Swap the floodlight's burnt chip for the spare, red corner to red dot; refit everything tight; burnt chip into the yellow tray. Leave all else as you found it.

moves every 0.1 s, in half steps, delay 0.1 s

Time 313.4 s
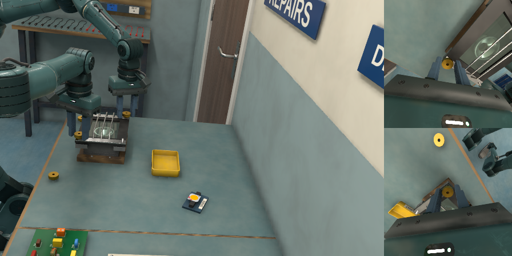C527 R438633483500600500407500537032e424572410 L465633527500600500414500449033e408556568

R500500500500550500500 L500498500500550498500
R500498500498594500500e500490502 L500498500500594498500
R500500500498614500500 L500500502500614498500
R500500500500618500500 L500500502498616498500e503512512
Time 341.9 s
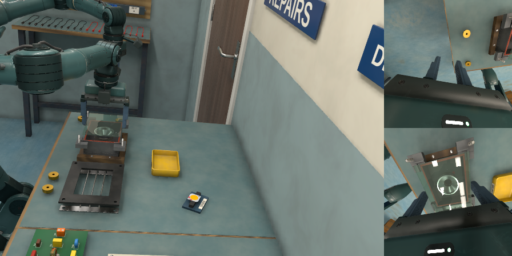C527 R452631504500600500600500508105e432569432 L444621568500600500469500405037e387565616

R507468443
R510492409
R511504393
R510510389
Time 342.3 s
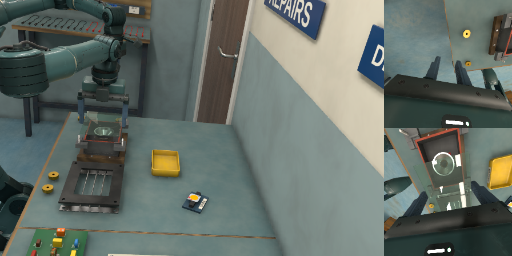C527 R453625489500600501600500508105e428567421 L444621568500600500469500405037e387565616

R512512389498500500500
R513516391e451510424
R509534399
R509552413
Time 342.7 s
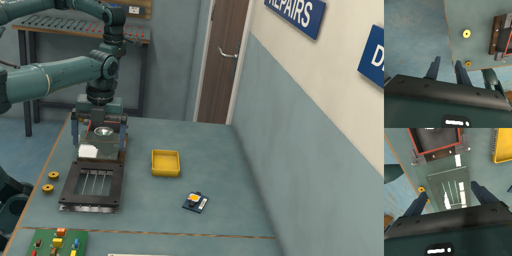C527 R456629464500600500600500508105e418570402 L444621568500600500469500405037e387565616

R506560435
R504554457
R502532480
R499510494
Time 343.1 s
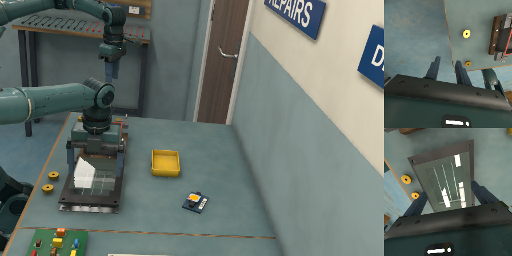C527 R457641451500600500600500508105e411576393 L444621568500600500469500405037e387565616

hold
hold
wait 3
R500508500
R498518500
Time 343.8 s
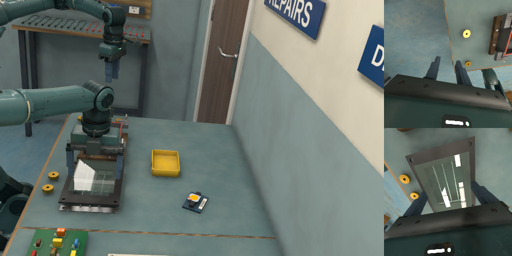C527 R457642451500600500600500508105e411576393 L444621568500600500469500405037e387565616

R498518500
R500512500
R500508500
R500506500
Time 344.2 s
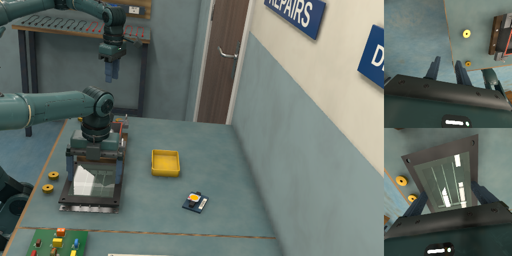C527 R457646451500600500600500508105e411578393 L444621568500600500469500405037e387565616

hold
R500502500
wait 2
R500502500500500502510
hold
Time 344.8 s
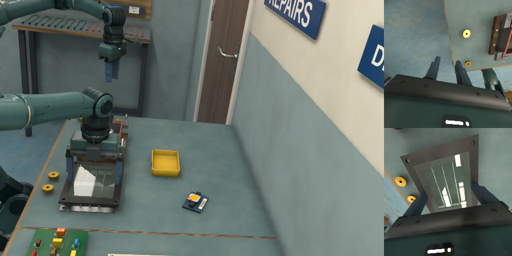C527 R457646451501600500600499508105e411578393 L444621568500600500469500405037e387565616

hold
hold
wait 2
L502502478493504491540
R500498500 L504506451484510479540
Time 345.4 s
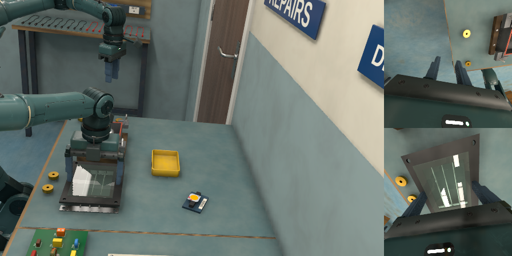C527 R457646451500600500600500508110e411578393 L444621568501600499469500405038e387565616

R500476502500498500500 L506510427475514466540e485516517
R501448508500490500500 L506510409468516459537e484520519
R497434534500462500500 L505508399468518453500e487528517
R493436563500432500495 L505508395467518449500e493532511
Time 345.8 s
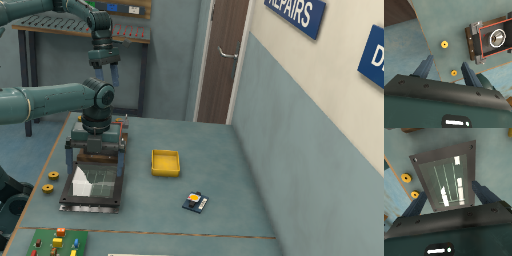C527 R456638453500600500599500515110e411576393 L446623551526594479458492410074e384569619

R493448583500408500500e541472553 L505506395469518446500
R492462595500394500495 L503504395471516448500
R490476599500390502495 L501502400471514448500
R490486597500388502495 L500502408474514450500
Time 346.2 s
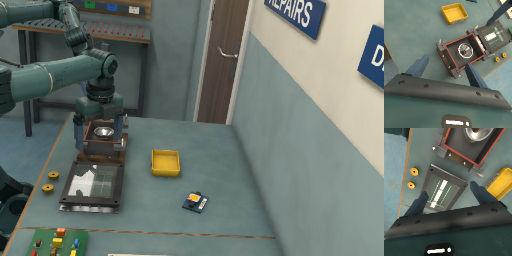C527 R455628472500600500564500577100e419570403 L447625528555571456443494418088e385576620

R490488599502388500495e539492575 L500502426480510460500
R488490599502388500495e535494581 L500502450485506471500
R490490595502392500495e529496578 L500502476493502485500
R491496585500402502495
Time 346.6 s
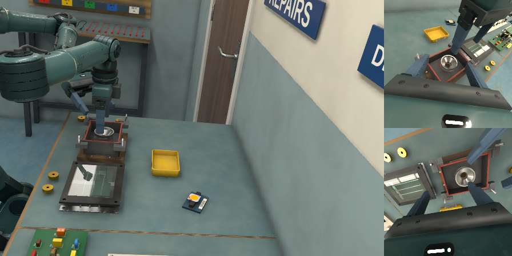C527 R452625494500600500483500599090e428569420 L447626514568548444437500423088e388593616

R495520555500436500495
R496542524502470500495 L502500500
R499532506502490500495
R500512502500498500495
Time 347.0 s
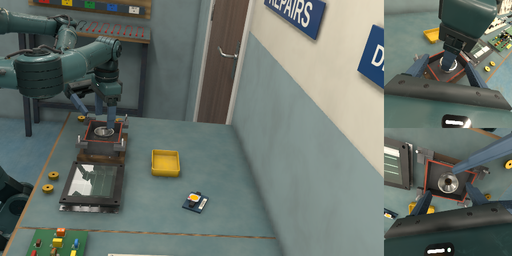C527 R451630504500600500445500584080e432571432 L447626513568547444437500423088e389595615

R500500500500500500495
R500500500500500500495
hold
R500500500
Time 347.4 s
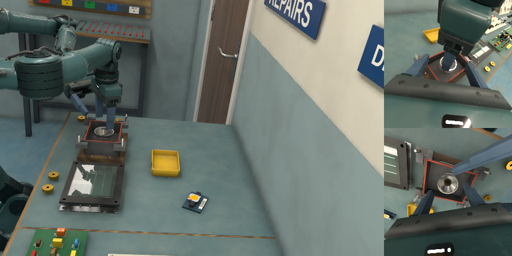C527 R451631504500600500445500583072e432572432 L447626513568547444437500423088e389594615

R500500498
hold
hold
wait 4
R500520500 L506526496
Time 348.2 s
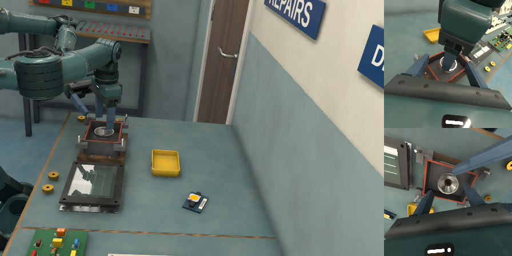C527 R451631504500600500445500583072e432572432 L447626513568547444437500423088e389594615

R500540500 L511550493
R500542500 L510548495
R500530500 L504532498
R498520500 L500522500
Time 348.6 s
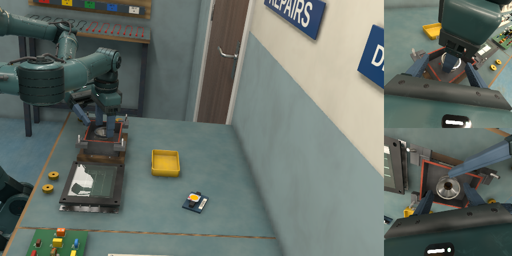C527 R452638504500600500445500583072e433575432 L449635512568547444437500423088e389600614

R500512500500500500492 L498520500
L500516500
R500502500500500500492 L498522500498500502500
R500502500500500500492
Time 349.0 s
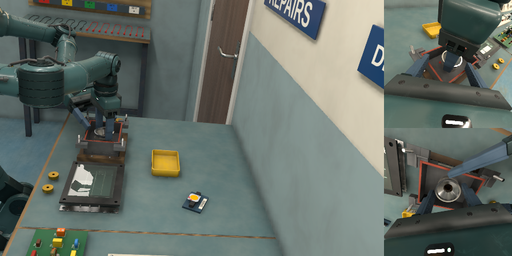C527 R451640504500600500445500583063e433577432 L449637512569546444436502423088e388602613

L498522502
R502500502500500500492
hold
R502500502502500500492
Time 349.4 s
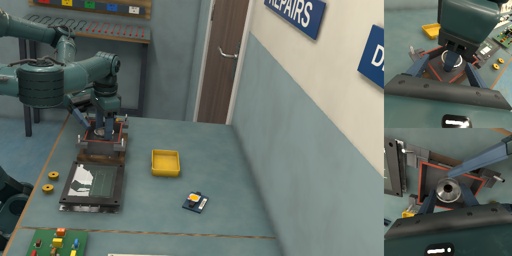C527 R451640504500600499445501583057e433577432 L449637512570544444436502423088e388604613

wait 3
R502494502
R502486502
R502480502
R502474502
R502468502
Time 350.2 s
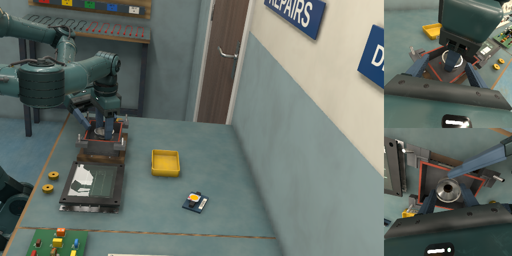C527 R451640504500600500445500583057e433577432 L450637512570544444436502423088e388604613

R502464500
R502468502
hold
hold
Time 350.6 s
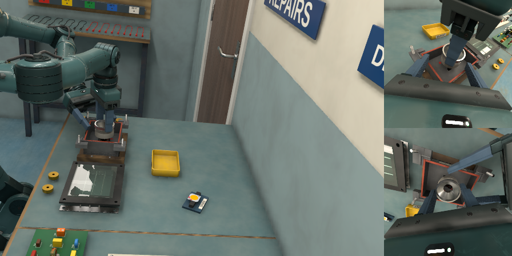C527 R451634504501600501445500583057e432574431 L449637512570544444436502423088e387604613

R500506498498502502500
hold
hold
R502502500
hold
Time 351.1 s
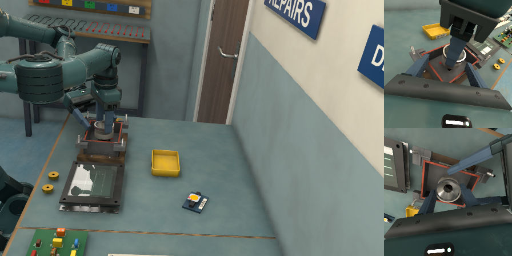C527 R451634504500600500446500584057e432574432 L450637512570544444436503423088e388604613

R502502500
R504504500
hold
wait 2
R500476502 L496494500
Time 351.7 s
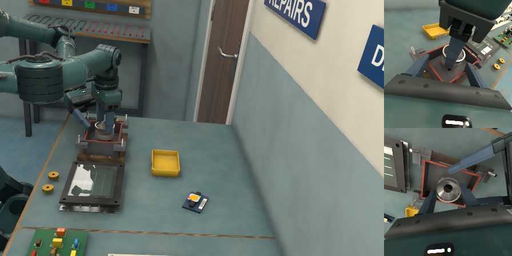C527 R452635504500600500446500584057e432574432 L450637512570544444436503423088e388604613

R502452502 L496468502
R502442500 L500440502501500506500
R504444502e496470504 L497436508503500508500
R525452506500504500500e500472518 L485456537512498523500
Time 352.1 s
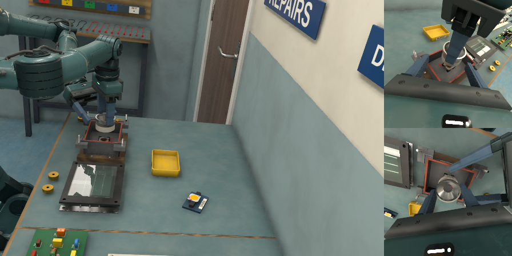C527 R452626504500600500446500584057e432571432 L449630513569547444437501422088e389597614

R552466516500510500500 L474482572523496538500
R576488522500518500500 L468498593530494550500
R593510526500520498500 L465508601535492553500e468426521
R597532528500520498500 L461508608537490555500
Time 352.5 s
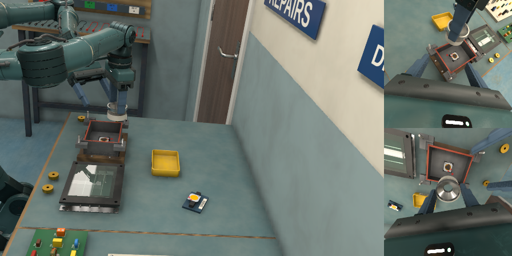C527 R465619508499600500454500589057e433568442 L443624529552574458441496419088e384572620

R593548528500520498500 L455508612537488557500
R572572520500516498500 L455506610539488555500
R547594512500510498500 L457504608539488553500
R529592508500506498500 L465500587534490543500e501478494
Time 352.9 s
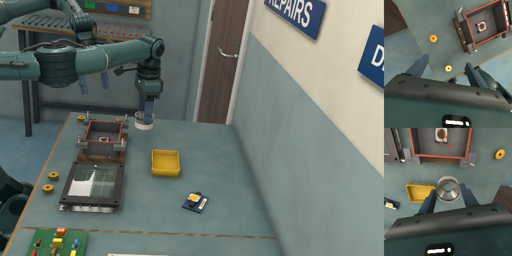C527 R481629513499600500465500594057e434574454 L435625550523595481449495414088e380567622

R518574504500504498500 L475500562525494530500e505478490
R510548501 L487500533513498517500e503488494
R504526500 L495500512506498505500e502498498
R500514500
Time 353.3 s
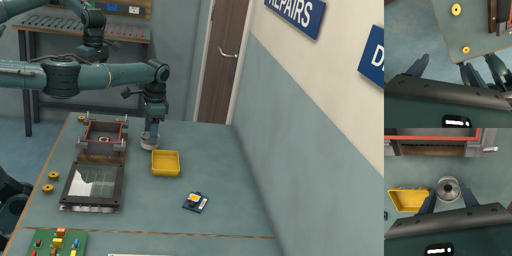C527 R486645514500600500468500595057e434583460 L429624564500600499454499411088e380563621

R498510500 L500502500
hold
R500510500
hold
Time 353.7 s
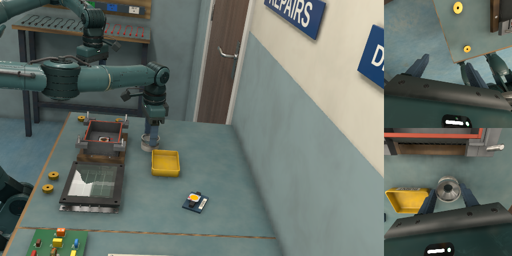C527 R486646514500600500468500595057e434584460 L429624564500600500455500411088e380563621

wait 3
L502502500
L504502500
L504502502
hold
hold
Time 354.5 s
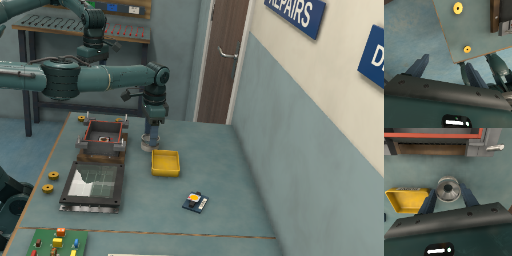C527 R486646514500600500468500595057e434584460 L429625564500600500455500411088e381563620

hold
R500510500500500500515
hold
hold
hold
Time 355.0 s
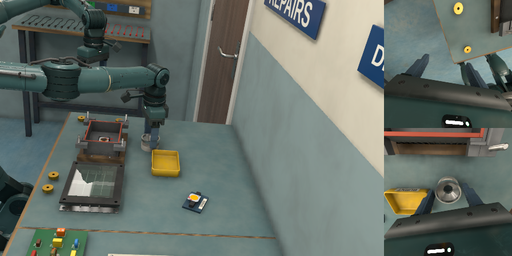C527 R486647514500600500468500595072e434584460 L429625565500600500455500411088e381563621

R498500500
hold
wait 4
R498498500
hold
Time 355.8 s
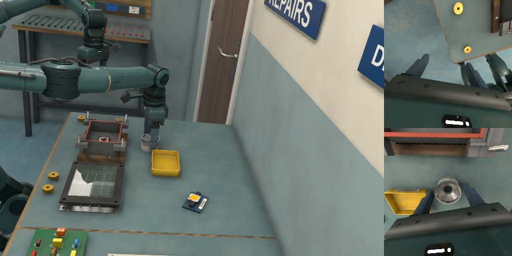C527 R486647514500600500468500595072e434584460 L429625565500600500455500411088e381563621

hold
hold
R500474500
R498446498500502502500
R481428494499504506500
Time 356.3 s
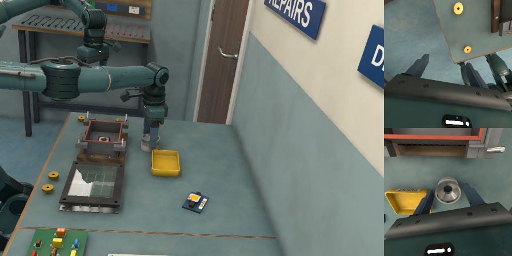C527 R485645514500600500468500595072e434583459 L429625565500600500455500411088e381563621

R459426489497508514492
R424438480496514526500
R393452469493522539492
R378464464492524543500e501488442
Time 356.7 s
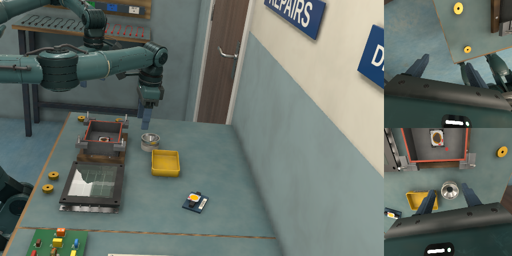C527 R476630511489599499475498597064e434576454 L429625565500600500455500411088e381563621

R381474468490522543492e497496444
R414508475491516531500
R451544486496508518492
R477562494497504510500
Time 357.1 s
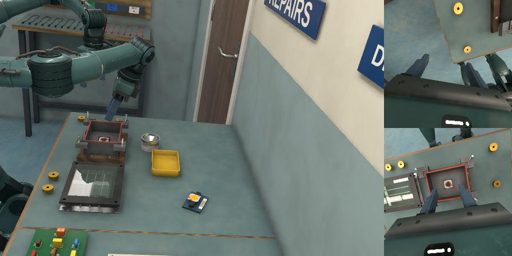C527 R452625505462593497490500600050e434575442 L429624565500600500455500411088e381563621

R492556499498502504495
R498534502
hold
hold
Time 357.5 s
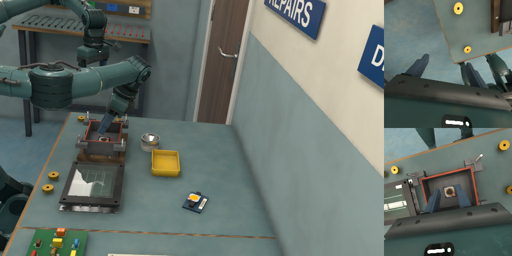C527 R450637504458591496492500600037e434582441 L429625565500600500455500411088e381563621

hold
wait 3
R502518498
R502534498
R500536498
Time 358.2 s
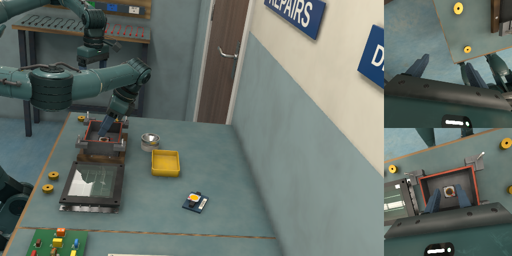C527 R450639504458591496492500600037e434582442 L429625565500600500455500411088e381563621

R500528500
R500518500500498500500
R502508500
hold
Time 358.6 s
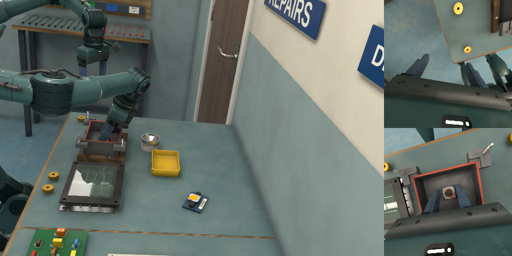C527 R450645504458591496491500600037e434586442 L429625565500600500455500411088e381563621

R500500500
R498500500500500500497
hold
R500500500500500500497
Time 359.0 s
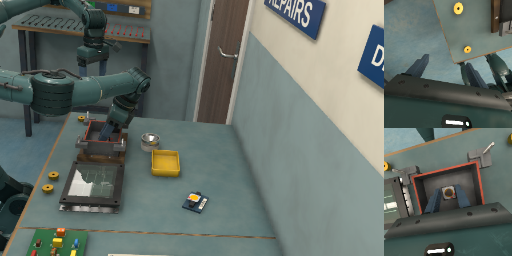C527 R450645504458591496491500600034e434586442 L429625565500600500455500411088e381563621

hold
R500500500500500500497
hold
R500500500500500500497
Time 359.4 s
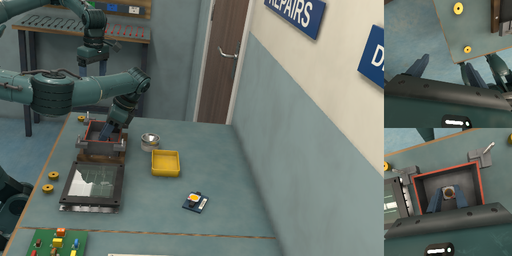C527 R450645504458591496491500600030e434586442 L429625565500600500455500411088e381563621

hold
R502500500500500500497
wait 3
R500474500
R500448500
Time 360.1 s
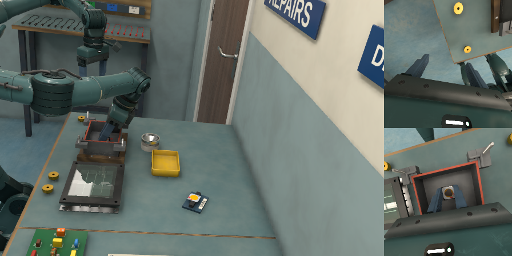C527 R450645504458591496491500600027e434586442 L429625565500600500455500411088e381563621

R500436500
R502436500500502500500
R508436499500508498500e497460494
R520442494498516496500
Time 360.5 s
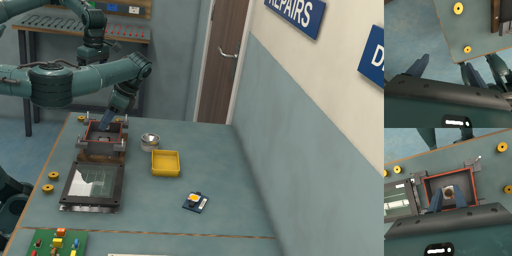C527 R450630504458591497493500600027e434577441 L429625565500600500455500411088e381563621

R549470486495542490500
R580500479495570484500
R596516474497586484500
R600522471499590488500
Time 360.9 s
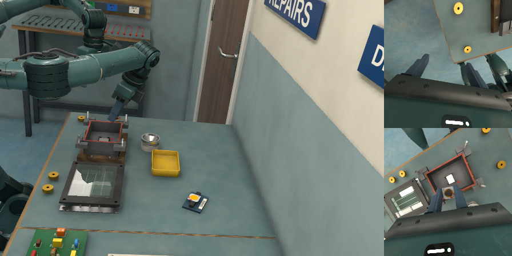C527 R461625501465594506524502597027e434575438 L429625565500600500455500411088e381563621

R604534471501592494500
R604546471506592497500
R600556473510590501500
R592558476512584503500
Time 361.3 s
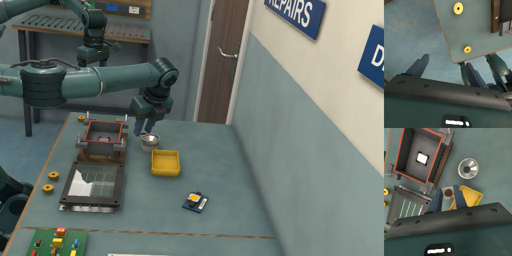C527 R483632494482595527581499559027e433579434 L429625565500600500455500411088e381563621

R575550482512566505500
R551534488510546505500
R526518494506524501500
hold
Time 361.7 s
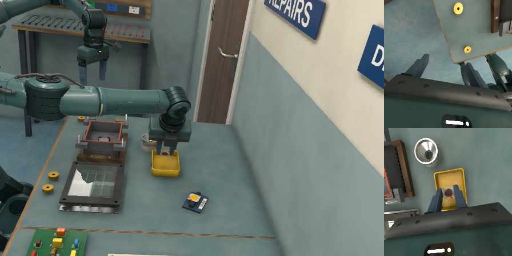C527 R500642490495591541599500511027e434586437 L429625565500600500455500411088e381563621

R500502500500500500500
hold
R500500502
hold
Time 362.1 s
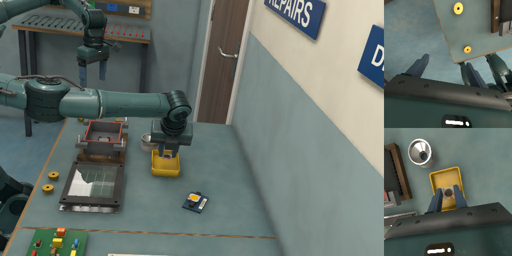C527 R501643489497591542600500508027e434587437 L429625565500600500455500411088e381563621

hold
hold
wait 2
R496514504
R495528506
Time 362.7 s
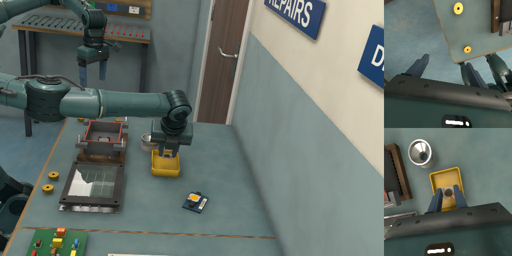C527 R501643490497591542600500508027e434587437 L429625565500600500455500411088e381563621

R496532504
R498528502
R498522500
R500514498
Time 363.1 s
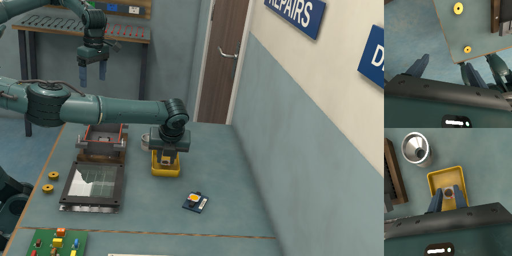C527 R500649491496591542600500508027e433590437 L429625565500600500455500411088e381563621

R500508498
R500506500
hold
hold
R500506500500500500508
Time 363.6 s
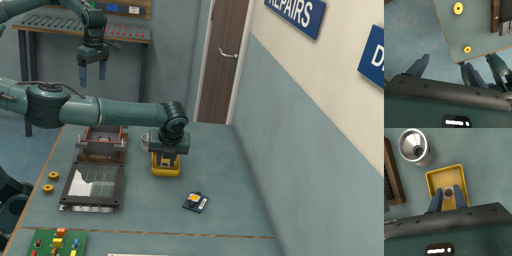C527 R500651490497591542600500508027e433591438 L429625565500600500455500411088e381563621

hold
hold
hold
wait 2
R502476500
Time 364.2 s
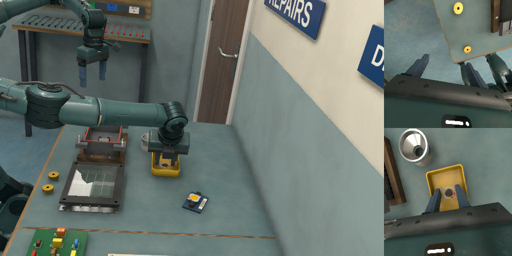C527 R500651490497590542600500508035e433591437 L429625565500600500455500411088e381563621

R502446500
R500420502
R500414502
R500424500e500456500 Le500498500
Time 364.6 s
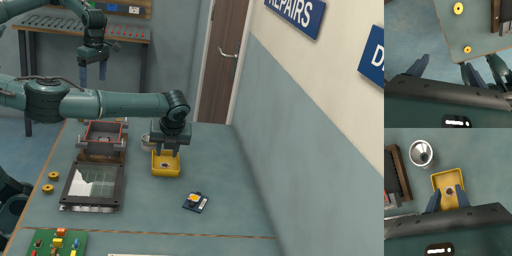C527 R500640490497591542600500508035e433586436 L429625565500600500455500411088e381563621

R500442500
R500468498
hold
hold
